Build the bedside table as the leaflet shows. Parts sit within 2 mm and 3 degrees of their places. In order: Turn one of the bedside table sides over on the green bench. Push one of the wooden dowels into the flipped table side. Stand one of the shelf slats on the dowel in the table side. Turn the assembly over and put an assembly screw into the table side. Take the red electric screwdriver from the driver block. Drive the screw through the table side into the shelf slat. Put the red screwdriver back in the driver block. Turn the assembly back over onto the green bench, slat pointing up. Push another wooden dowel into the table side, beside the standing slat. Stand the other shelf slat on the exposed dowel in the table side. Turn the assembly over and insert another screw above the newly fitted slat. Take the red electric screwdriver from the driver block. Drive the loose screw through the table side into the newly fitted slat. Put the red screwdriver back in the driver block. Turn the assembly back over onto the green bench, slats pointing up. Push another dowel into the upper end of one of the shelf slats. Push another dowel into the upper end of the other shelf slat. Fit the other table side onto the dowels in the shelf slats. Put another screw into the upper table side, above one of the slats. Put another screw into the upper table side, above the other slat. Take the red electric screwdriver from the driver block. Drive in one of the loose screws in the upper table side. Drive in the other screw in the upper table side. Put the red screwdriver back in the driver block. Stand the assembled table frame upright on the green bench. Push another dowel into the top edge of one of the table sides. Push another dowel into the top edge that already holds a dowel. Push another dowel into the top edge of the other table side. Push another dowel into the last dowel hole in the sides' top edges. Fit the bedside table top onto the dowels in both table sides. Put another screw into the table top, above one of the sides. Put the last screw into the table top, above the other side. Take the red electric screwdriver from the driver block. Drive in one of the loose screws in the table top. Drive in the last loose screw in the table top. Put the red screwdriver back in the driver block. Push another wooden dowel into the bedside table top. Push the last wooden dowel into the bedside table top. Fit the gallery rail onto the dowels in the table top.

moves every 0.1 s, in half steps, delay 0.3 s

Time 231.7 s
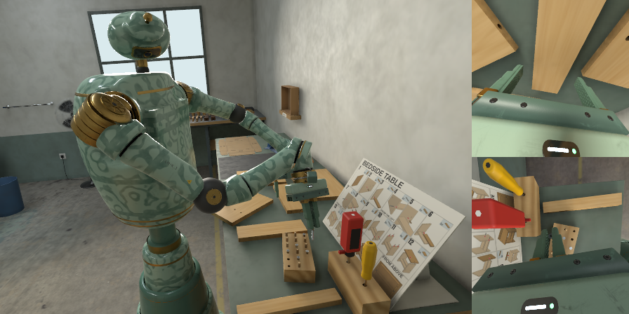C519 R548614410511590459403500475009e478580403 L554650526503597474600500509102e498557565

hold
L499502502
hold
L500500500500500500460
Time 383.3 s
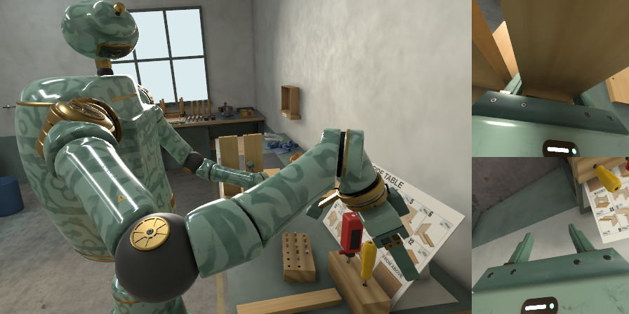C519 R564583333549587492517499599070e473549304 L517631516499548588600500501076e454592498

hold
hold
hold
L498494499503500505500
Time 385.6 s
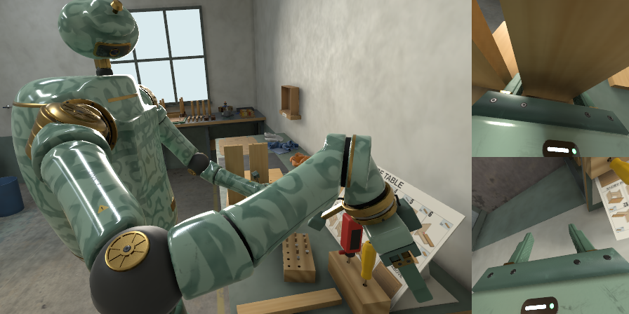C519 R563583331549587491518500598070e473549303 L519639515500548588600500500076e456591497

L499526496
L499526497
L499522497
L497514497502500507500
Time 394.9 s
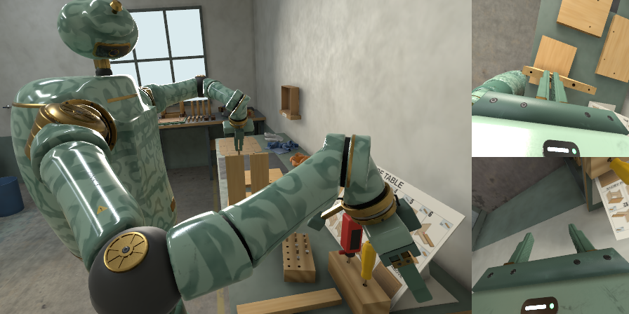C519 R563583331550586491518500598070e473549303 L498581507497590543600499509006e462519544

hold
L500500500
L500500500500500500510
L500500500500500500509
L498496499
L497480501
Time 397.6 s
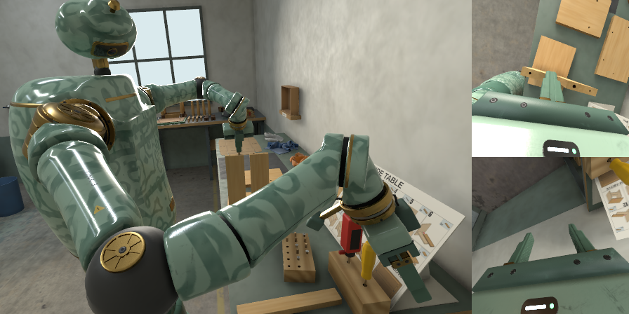C519 R562583331550586491518499598070e473549303 L498583508498590544600498509000e462521544

L497510501
L501492496497502503500
L510470482496510501500
L520458462494520498519
L537494436492536498500
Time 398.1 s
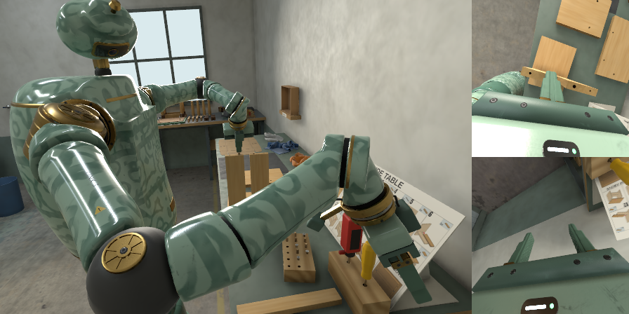C519 R563583331549587491518500598070e473549303 L498582508497590543600500508000e462521544

L555540417490550499500
L562566410490556499500
L560570410492558498500e542586452
L554570408495558496500e535592448
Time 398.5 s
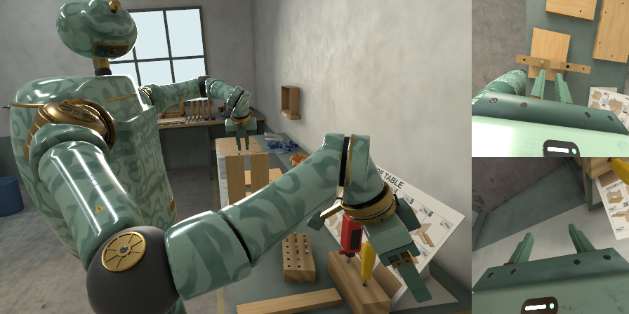C519 R562582331550586491518500598070e473549303 L504580498506592539599499488019e466520540

L551570405497560497500e531586442
L549570404497560497500
L549572404499560497500
L547570404501560498500
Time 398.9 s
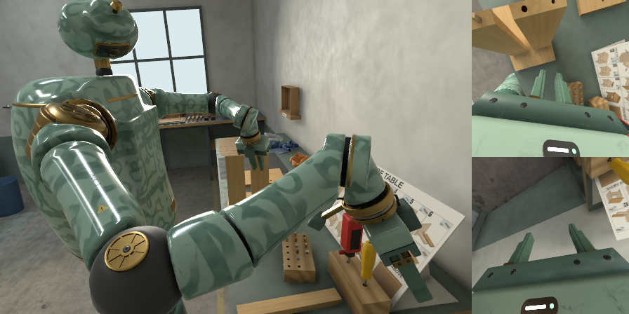C519 R563583331549586491518500598070e473549303 L519597476522593528582498443019e478541526

L543568402501560496500
L542568400500562494500
L540568399502562494500
L540570399502564492500
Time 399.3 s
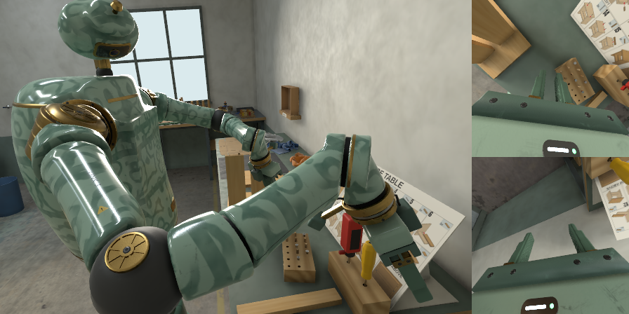C519 R563583331549586491518500598070e473549303 L528610458531593518555498416019e481552515

L537566403500562492500
L529556415500554492500
L520542435500542492500
L511522464500524494500
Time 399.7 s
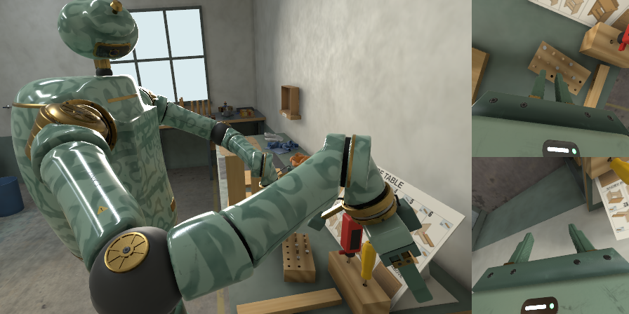C519 R563583331549587491518500598070e473549303 L538627434539592502507499400019e482564495

L504506489499510496500
hold
hold
hold
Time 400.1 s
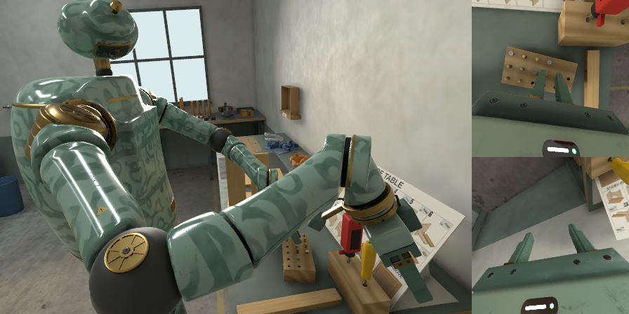C519 R563583331549586491518500598070e473549303 L541633425542590495486500401019e482566488

hold
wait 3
L503526503502500501500
L506550506
L505548506502500501500
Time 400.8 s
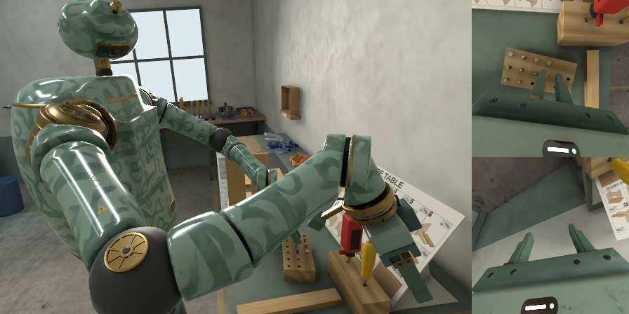C519 R563583331549586491518500598070e473549303 L541633425543590494486500401019e482566488

L501534504
L500518500
L498506499
hold
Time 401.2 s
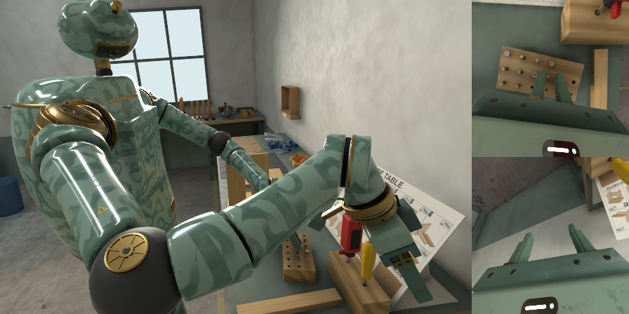C519 R563583331549587491518500598070e473549303 L542641426542591496486502401019e481569484

L499498502500500500481
hold
hold
L498500499
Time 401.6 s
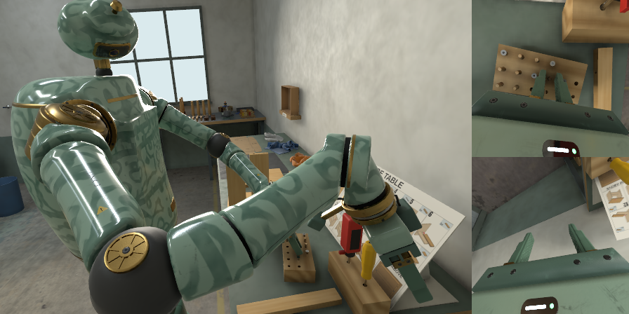C519 R563583331549586491518500598070e473549303 L542643426542591495486502401019e480570484

hold
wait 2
L500486500
L499468502
L498440506500498500500
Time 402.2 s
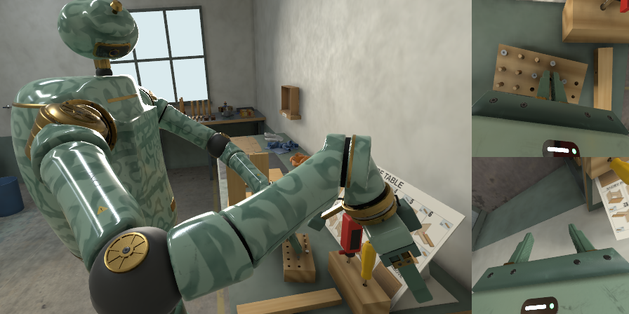C519 R563583331549586491518500598070e473549303 L542643426542591495486502401006e480570484

L496420513499494502500
L486418544500478508500
L477426574500464513500e509460564
L469432591500458515500
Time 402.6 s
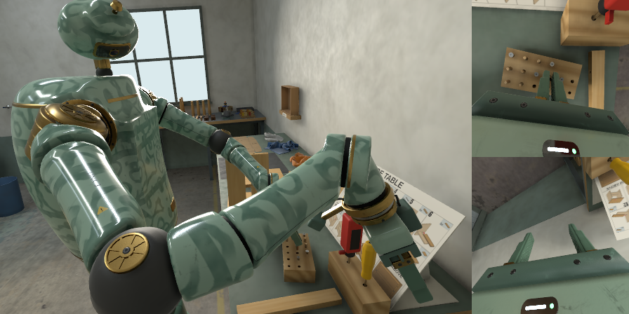C519 R563583331549586491518499598070e473549303 L542631427542591496488501401006e482565489

L466434594500456513500
L467434592503454509500
L468432590504452508500
L465432592505450506500
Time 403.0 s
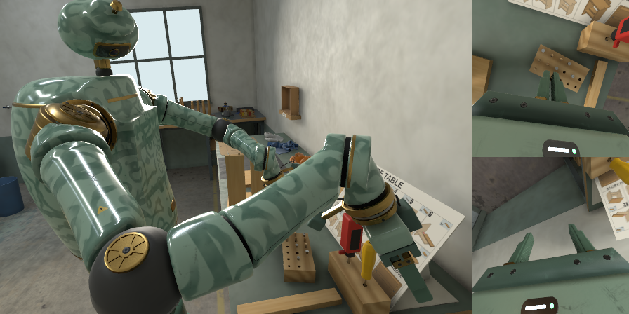C519 R563583331549586491518500598070e473549303 L536616445534594506517500401006e483557504

L463434593505450504500
L463434593506450502500
L463432593506448500500
L461432591507448498500
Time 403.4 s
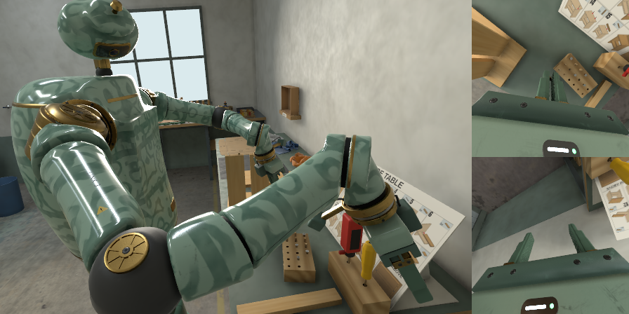C519 R563583331549586491518499598070e473549303 L528602464527594519550503414006e481546518

L459432590508448496500
L457434591506446495500
L457436589506448494500
L462444576506454494500
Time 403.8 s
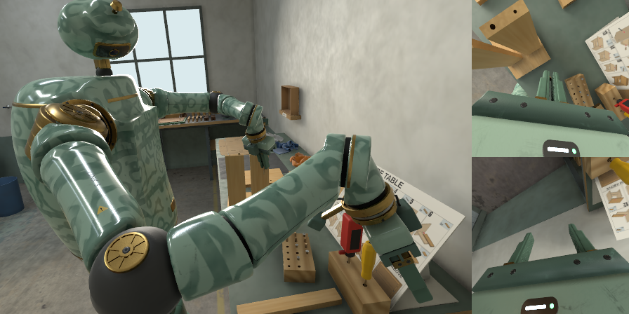C519 R563583331549587491518499598070e473549303 L520587483520593531579503439006e476532530

L470456556506464495500
L484474531503480499500
hold
L499500502502498501500
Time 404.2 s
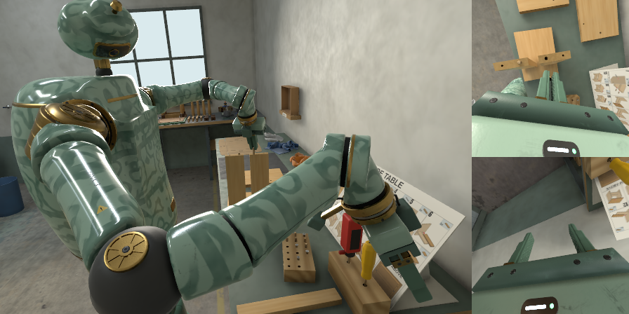C519 R563583331549586491518500598070e473549303 L512575499513591539595500468006e468520539

L499500502
hold
hold
hold
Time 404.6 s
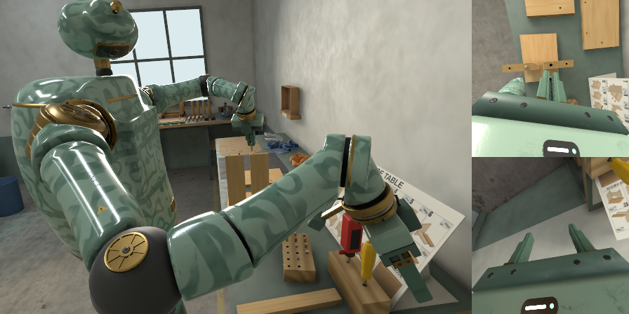C519 R563583331549587491518500598070e473549303 L511575501512591541596501471006e467519539

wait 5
L503502511
L507508523
L511514531501500498500
L511516531
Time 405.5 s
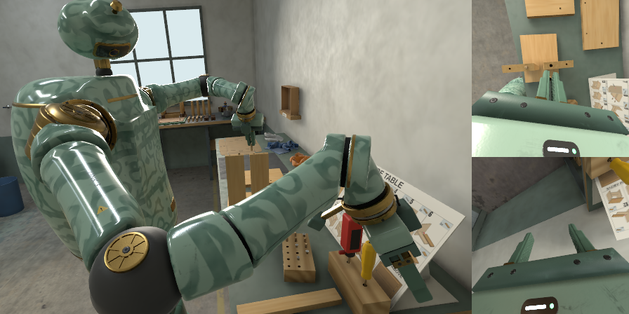C519 R563583331549586491518500598070e473549303 L512575501512591541596501471006e467519540

L506518521
L500518506
L498516499
L499514497
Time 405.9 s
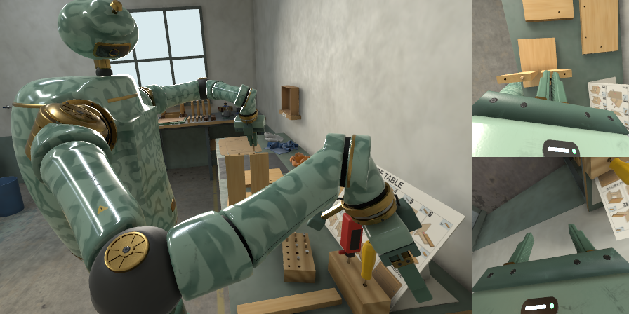C519 R563583331549586491518500598070e473549303 L514578507512590541596500471006e464523542

L500510500
L500508500
L500506500
hold
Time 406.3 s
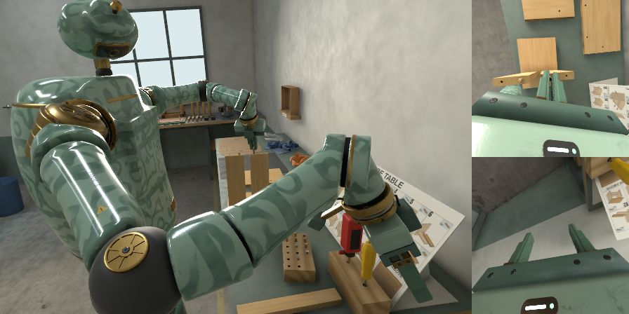C519 R563583331549586491518500598070e473549303 L514581507513590541596500471006e464525542

hold
L500500500
L500500500500500500510
L500498500500500500509
L500496500
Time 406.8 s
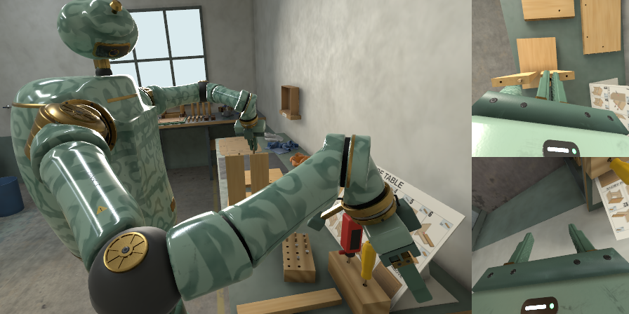C519 R563583331549586491518500598070e473549303 L514582507513590541596500471006e464525542

L500482500
L499470502
L499476502
hold
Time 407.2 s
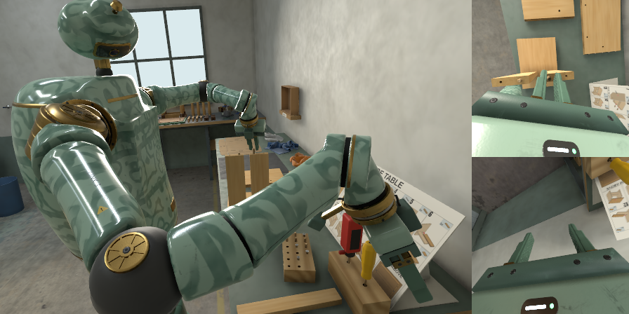C519 R563583331549587491518500598070e473549303 L514580507512590541596500471015e464524542

hold
L498500499500500500485
hold
hold
L500498500
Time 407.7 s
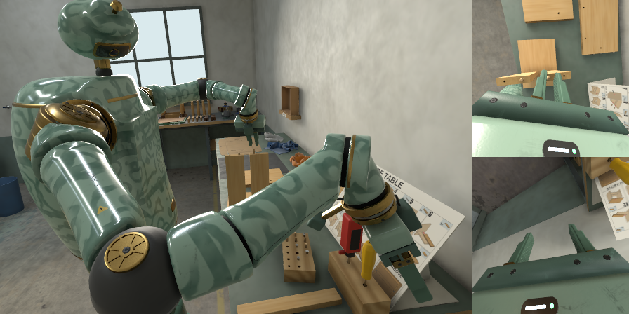C519 R563583331549586491518500598070e473549303 L514577508513590541596500471015e464522542

hold
hold
hold
L500506500
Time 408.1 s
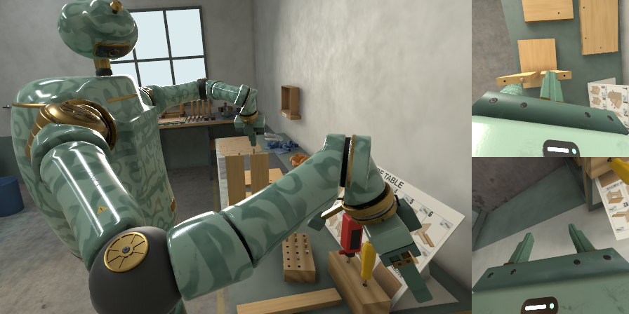C519 R563583331549586491518500598070e473549303 L514577508513590541596500471000e464522542

L499514502
L499520502
L497524501
L499526502
L499532502
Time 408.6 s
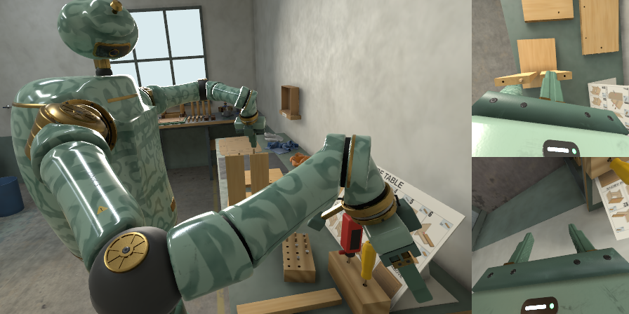C519 R563583331549586491518500598070e473549303 L514580508513590541596500471000e464524542

L499532502
L499528502
L499530504
hold
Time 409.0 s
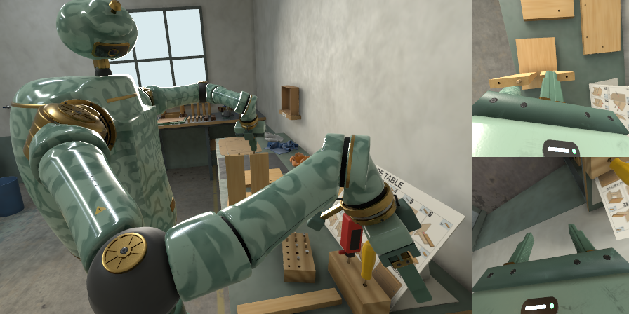C519 R562582331550586491518499598070e473549303 L514583508514590542596499471000e464526542

hold
L499530504497500503500
L499526504
L497508501
L497486501
L498458499
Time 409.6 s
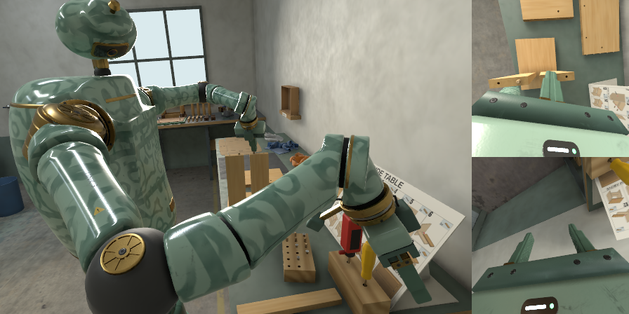C519 R562583331550586492518499598070e473549303 L514583508514590542596499470000e464526542

L496440499
L496460499
hold
L502500501
